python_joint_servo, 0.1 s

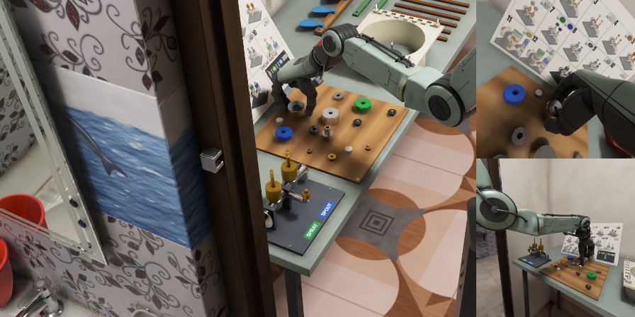R joints -46 22 70 13 -57 -23, 481 503 28, 0 0 -100, 42 91 0, 52, tips 19 21 149, 31 92 150, 8 92 150, -13 49 80. Torso joints 789. Camera -1084 283 1347, 71 18 -68, 15 -98 -10
arm.servo_j([-0.807, 0.389, 1.215, 0.234, -0.999, -0.395])
arm.gripper.move(0.052)
arm.move_thumb(0.019, 0.021, 0.149)
arm.move_index(0.031, 0.092, 0.150)
arm.move_middle(0.008, 0.092, 0.150)
arm.move_ring(-0.013, 0.049, 0.080)
torso.move(0.789)

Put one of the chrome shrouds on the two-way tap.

arm.servo_j([-0.804, 0.392, 1.209, 0.243, -1.000, -0.410])
arm.gripper.move(0.042)
arm.move_thumb(0.019, 0.028, 0.149)
arm.move_index(0.031, 0.087, 0.150)
arm.move_middle(0.008, 0.087, 0.150)
arm.move_ring(-0.013, 0.049, 0.079)
